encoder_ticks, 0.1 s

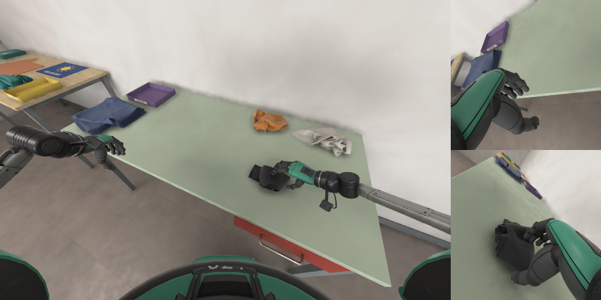R joints 16 71 -50 101 146 -18 -94, 426 -237 836, 25 31 -92, 61 69 40, 67, tips 15 6 124, 21 88 125, 4 88 126, -13 88 121, -27 86 110. L joints -14 59 16 120 51 -67 20, 428 385 968, -1 0 -100, -100 0 1, 52, tips 15 -13 124, 21 -80 125, 4 -81 125, -13 -81 121, -28 -83 110. Torso joints 334. Base. Head 0 46. Camera 100 0 1388, 66 0 -75, 0 -100 0
2226,2855,1478,3192,3712,1845,977,67,15,6,124,21,88,125,4,88,126,-13,88,121,-27,86,110,1888,2723,2229,3413,2627,1286,2270,52,15,-13,124,21,-80,125,4,-81,125,-13,-81,121,-28,-83,110,334,0,0,2048,2047,2569

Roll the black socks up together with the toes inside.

2214,2841,1496,3185,3650,1843,1024,67,15,6,124,21,88,125,4,88,126,-13,88,121,-27,90,109,1887,2723,2230,3414,2628,1285,2271,52,15,-12,124,21,-80,125,4,-81,125,-13,-81,122,-28,-83,110,333,0,0,2048,2048,2569
